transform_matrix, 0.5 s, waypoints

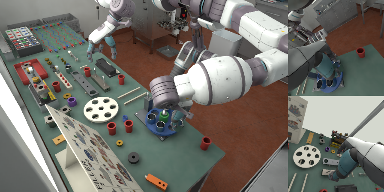R 660 -1 226, 0 -1 -100, 94 -34 0, 61, tips 21 3 153, 21 113 154, 9 55 92. L 564 443 102, 1 0 -100, 98 22 1, 18, tips 21 -29 153, 23 -81 155, 9 -55 79. Base. Camera 1019 753 710, -48 -57 -67, -78 62 3
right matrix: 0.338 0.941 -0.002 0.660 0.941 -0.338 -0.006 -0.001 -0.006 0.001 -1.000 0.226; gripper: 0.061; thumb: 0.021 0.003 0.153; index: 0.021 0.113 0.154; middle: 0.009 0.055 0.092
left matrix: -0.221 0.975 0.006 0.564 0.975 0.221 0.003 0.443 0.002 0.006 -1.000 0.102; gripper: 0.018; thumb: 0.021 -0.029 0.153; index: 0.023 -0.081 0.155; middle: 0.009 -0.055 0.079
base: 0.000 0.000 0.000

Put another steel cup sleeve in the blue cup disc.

right matrix: 0.338 0.941 -0.002 0.659 0.941 -0.338 -0.006 -0.001 -0.006 0.000 -1.000 0.225; gripper: 0.060; thumb: 0.022 0.003 0.153; index: 0.021 0.114 0.154; middle: 0.009 0.054 0.092
left matrix: -0.014 1.000 0.002 0.560 1.000 0.014 -0.002 0.414 -0.002 0.002 -1.000 0.094; gripper: 0.004; thumb: 0.024 -0.053 0.147; index: 0.027 -0.058 0.148; middle: 0.009 -0.056 0.078
